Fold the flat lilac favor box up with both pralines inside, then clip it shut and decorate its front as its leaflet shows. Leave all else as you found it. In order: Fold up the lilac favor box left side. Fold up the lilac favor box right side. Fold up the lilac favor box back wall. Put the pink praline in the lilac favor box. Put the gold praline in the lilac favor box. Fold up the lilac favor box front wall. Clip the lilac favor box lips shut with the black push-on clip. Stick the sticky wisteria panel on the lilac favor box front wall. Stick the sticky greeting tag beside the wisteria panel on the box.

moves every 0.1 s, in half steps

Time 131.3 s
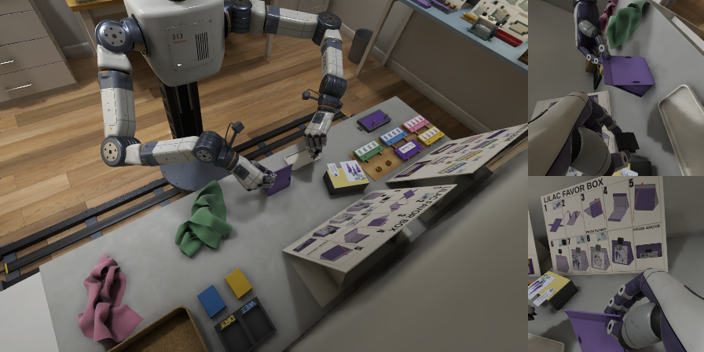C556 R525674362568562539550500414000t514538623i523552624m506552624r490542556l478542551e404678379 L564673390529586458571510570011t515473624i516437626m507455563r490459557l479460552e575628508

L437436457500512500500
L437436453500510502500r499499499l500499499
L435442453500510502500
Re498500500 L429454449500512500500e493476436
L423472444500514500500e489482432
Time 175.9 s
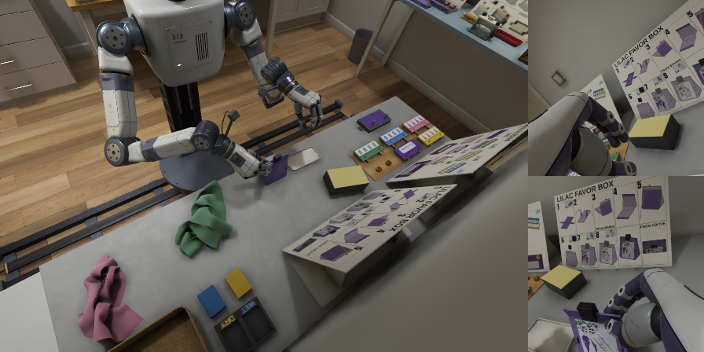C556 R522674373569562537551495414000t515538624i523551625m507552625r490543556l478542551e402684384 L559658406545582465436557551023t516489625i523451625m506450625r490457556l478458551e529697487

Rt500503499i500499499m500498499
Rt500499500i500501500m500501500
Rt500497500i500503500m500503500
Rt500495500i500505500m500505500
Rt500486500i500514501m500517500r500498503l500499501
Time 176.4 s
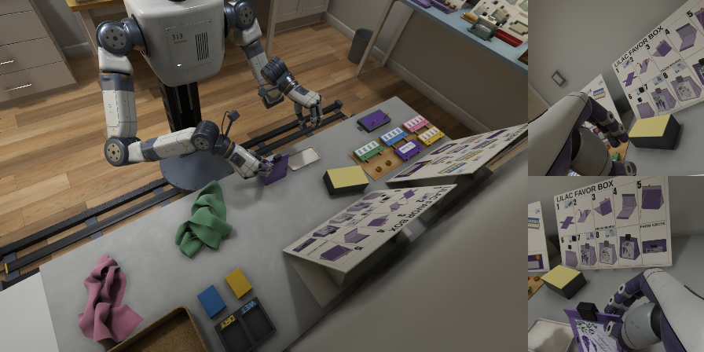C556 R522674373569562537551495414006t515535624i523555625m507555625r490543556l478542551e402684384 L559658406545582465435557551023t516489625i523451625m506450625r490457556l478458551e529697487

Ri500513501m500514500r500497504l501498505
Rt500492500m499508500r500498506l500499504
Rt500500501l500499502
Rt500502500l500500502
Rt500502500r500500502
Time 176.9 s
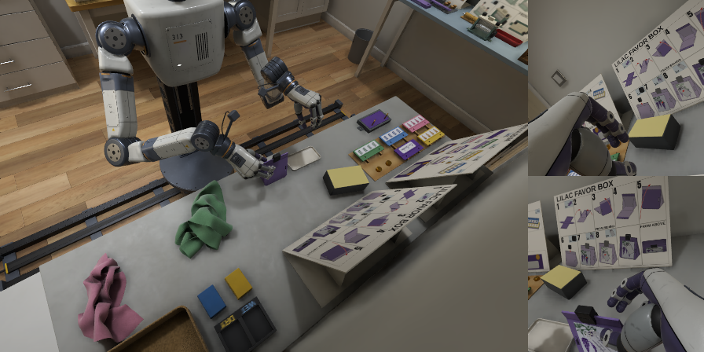C556 R522674373569562537551495414028t515525624i523568626m506568625r490540563l478540556e402684384 L559658406545582465435557551023t516489625i523451625m506450625r490457556l478458551e529697487

Rr500500502
Rr500500502l501500502
Rr500500502
hold
R496496498t500494500i500506500m500506500l500500501 Lt499485499i501491501m500487501r500502507l501503506
R476478488t500482500i500518500m500518500 L498498504t499497499i501469502m500472501
R456456475498500502500t500483500i500517500m500517500 L496494506t500505499i501467501
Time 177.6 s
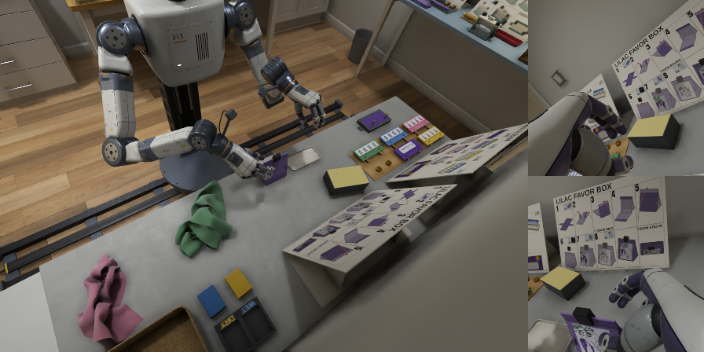C556 R518671371569562537550495414051t515514625i523580626m506581625r490540566l478540559e401684384 L559657407545582465435557551037t515482625i524431627m507430626r490459562l479461556e529697487

R449438471490500504500 L494490508i499477499m500480499r500500502l500500502
R454430475480498508500 L496490506t500506500m500490500r500500502l500500502
R462426481472498511500 L496492508r500500502
R470430485470498513500 L496492508i500499500r500500502l500500502
R478444490474498511500 L496490508r500501501
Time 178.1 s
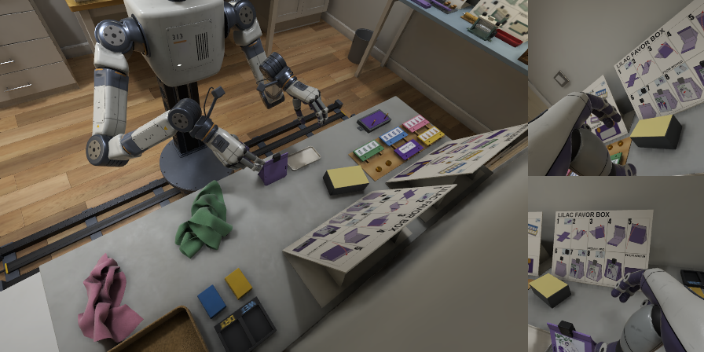C556 R508654365563574524552482417065t515507624i523586626m506587625r490540566l478540559e397672374 L558655409545582465436557551060t515491625i523416625m507416626r490459565l479461559e530696487

R486462494482498508500 L496492506r500501501
R492480496 L496496504
hold
R500500500500500500500
hold
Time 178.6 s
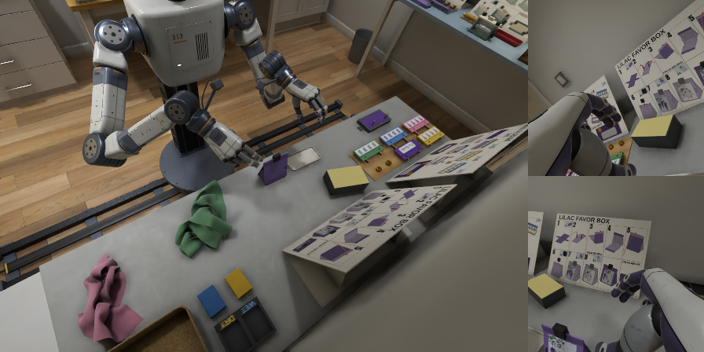C556 R506650364561577519553479418065t515507624i523586626m506587625r490540566l478540559e397668372 L557654409545582465436557551060t515491625i523415625m507416626r490460566l479461560e530696486

hold
hold
hold
hold
hold
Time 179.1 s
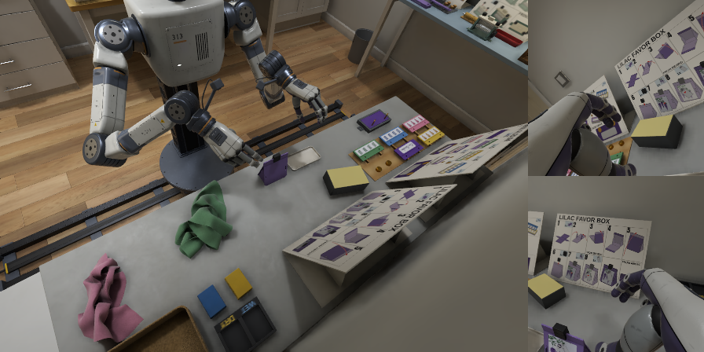C556 R506650365561577519553479418065t515507624i523586626m506587625r490540566l478540559e397668372 L557654409545582465435557551060t515491625i523415625m507416626r490460566l479461560e530696486

done
